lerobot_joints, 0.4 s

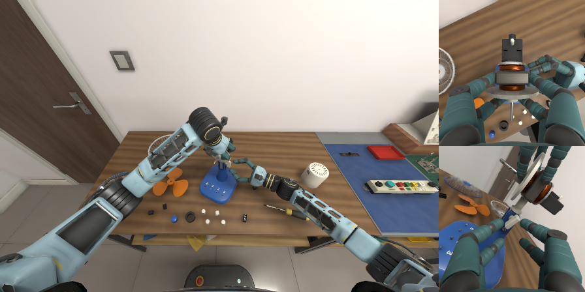R joints 13 40 -42 90 -29 31 118, 505 -71 147, 50 87 -4, 72 -38 58, 25, tips 19 -21 131, 19 21 131, -19 21 131, -19 -20 131. L joints 48 11 -49 101 35 -101 120, 512 -7 241, 36 -19 -91, -47 -88 0, 46, tips 19 31 130, 19 -31 131, -19 -16 128, -19 17 128. Torso joints 781. Base. Head 0 47. Camera 134 -2 680, 68 0 -73, 0 -100 0
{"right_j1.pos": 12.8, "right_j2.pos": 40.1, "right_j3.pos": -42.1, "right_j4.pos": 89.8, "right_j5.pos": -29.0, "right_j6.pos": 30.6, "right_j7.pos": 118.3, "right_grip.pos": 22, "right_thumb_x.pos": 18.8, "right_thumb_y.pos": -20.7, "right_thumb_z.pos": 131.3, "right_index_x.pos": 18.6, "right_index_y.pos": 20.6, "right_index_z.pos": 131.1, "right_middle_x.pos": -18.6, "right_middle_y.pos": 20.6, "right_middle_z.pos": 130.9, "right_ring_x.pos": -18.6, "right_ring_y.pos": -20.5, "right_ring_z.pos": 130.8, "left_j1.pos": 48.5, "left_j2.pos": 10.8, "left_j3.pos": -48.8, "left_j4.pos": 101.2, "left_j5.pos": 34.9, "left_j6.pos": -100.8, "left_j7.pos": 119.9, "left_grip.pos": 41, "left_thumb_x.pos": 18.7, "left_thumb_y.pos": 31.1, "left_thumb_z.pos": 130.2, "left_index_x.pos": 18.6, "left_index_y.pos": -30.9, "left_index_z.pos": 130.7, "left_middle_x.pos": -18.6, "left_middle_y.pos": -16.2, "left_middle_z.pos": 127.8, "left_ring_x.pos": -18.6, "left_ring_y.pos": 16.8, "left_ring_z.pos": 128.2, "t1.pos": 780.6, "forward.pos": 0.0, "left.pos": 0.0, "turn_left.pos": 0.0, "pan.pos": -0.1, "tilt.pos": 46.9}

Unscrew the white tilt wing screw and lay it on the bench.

{"right_j1.pos": 22.5, "right_j2.pos": 42.7, "right_j3.pos": -55.5, "right_j4.pos": 88.2, "right_j5.pos": -14.9, "right_j6.pos": 28.6, "right_j7.pos": 157.5, "right_grip.pos": 22, "right_thumb_x.pos": 18.8, "right_thumb_y.pos": -20.6, "right_thumb_z.pos": 131.4, "right_index_x.pos": 18.6, "right_index_y.pos": 20.7, "right_index_z.pos": 130.8, "right_middle_x.pos": -18.6, "right_middle_y.pos": 20.2, "right_middle_z.pos": 130.8, "right_ring_x.pos": -18.6, "right_ring_y.pos": -20.1, "right_ring_z.pos": 130.7, "left_j1.pos": 48.3, "left_j2.pos": 11.0, "left_j3.pos": -48.7, "left_j4.pos": 101.7, "left_j5.pos": 34.8, "left_j6.pos": -100.7, "left_j7.pos": 119.9, "left_grip.pos": 27, "left_thumb_x.pos": 18.7, "left_thumb_y.pos": 8.0, "left_thumb_z.pos": 123.2, "left_index_x.pos": 16.6, "left_index_y.pos": 3.6, "left_index_z.pos": 116.7, "left_middle_x.pos": -20.6, "left_middle_y.pos": -0.2, "left_middle_z.pos": 120.8, "left_ring_x.pos": -20.6, "left_ring_y.pos": 1.7, "left_ring_z.pos": 122.2, "t1.pos": 780.6, "forward.pos": 0.0, "left.pos": -0.1, "turn_left.pos": 0.0, "pan.pos": -0.1, "tilt.pos": 46.9}
